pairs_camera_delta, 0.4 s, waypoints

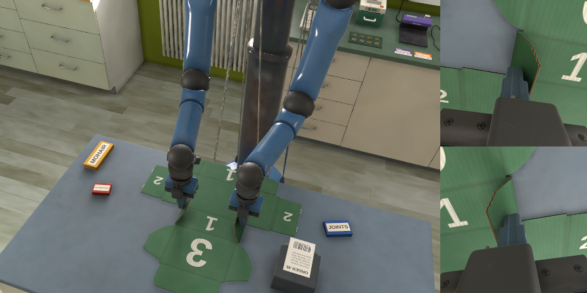R -125 188 1336, -4 71 71, -95 -24 19, 0. L 75 239 1295, -4 71 71, -95 -24 19, 0. Base. Camera 1133, 4 -71 -71

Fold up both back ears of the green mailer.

R: position x=+23 y=+27 z=+16 rotation rx=+0.0 ry=+0.2 rz=+0.2 grip=+1 | L: position x=-25 y=+15 z=+26 rotation rx=-0.2 ry=+0.1 rz=+0.1 | base forward=+0 left=+0 turn_left=+0.0
